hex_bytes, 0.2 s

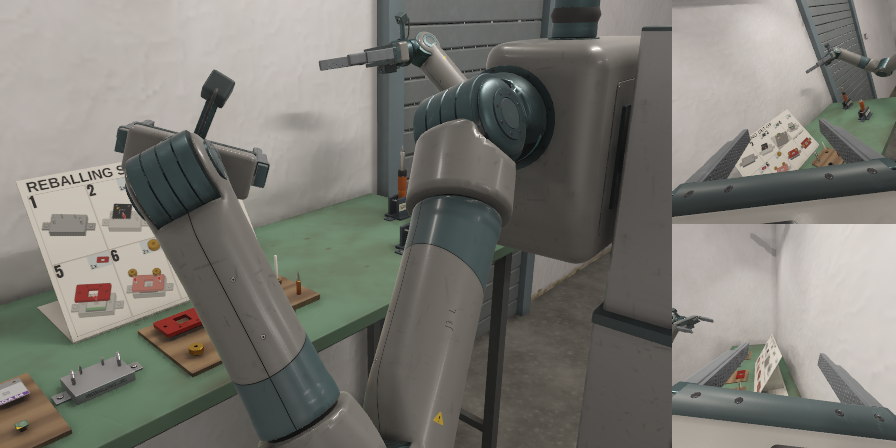R 2 94 1439, -86 7 -51, -50 14 86, 128. L -175 145 737, -14 7 99, 95 30 11, 128. Base. Camera 1316, -1 33 94, 100 2 0

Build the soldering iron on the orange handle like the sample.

7FB80A7FA8008008000008048038098008008000007F0810803
